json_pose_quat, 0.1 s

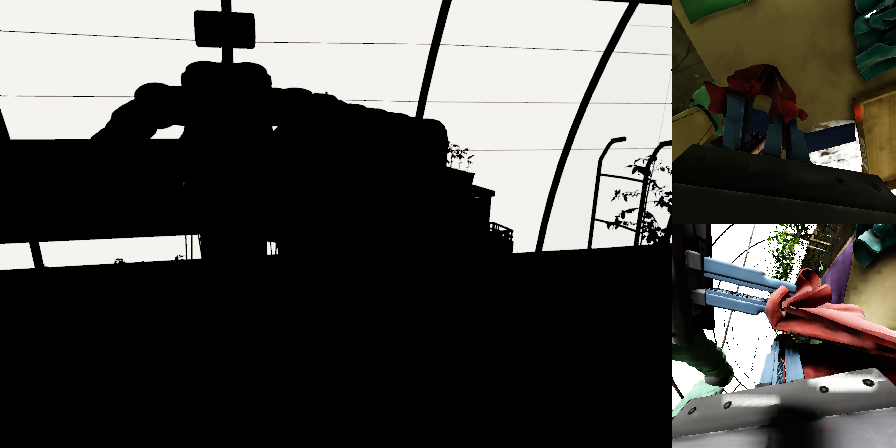R 634 183 991, 53 85 0, 37 -23 -90, 6. L 681 142 1008, 0 0 -100, 84 -54 0, 7. Base. Camera 1862 -8 1282, -95 22 -23, 22 98 1
{"right": {"position": [0.634, 0.183, 0.991], "rotation": [0.619, -0.707, 0.039, -0.341], "gripper": 0.006}, "left": {"position": [0.681, 0.142, 1.008], "rotation": [0.001, -0.876, -0.482, -0.002], "gripper": 0.007}, "base": [0.000, 0.000, 0.000]}

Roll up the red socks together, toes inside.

{"right": {"rotation": [0.665, -0.692, 0.148, -0.241], "gripper": 0.007}, "left": {"position": [0.681, 0.141, 1.009], "gripper": 0.008}}
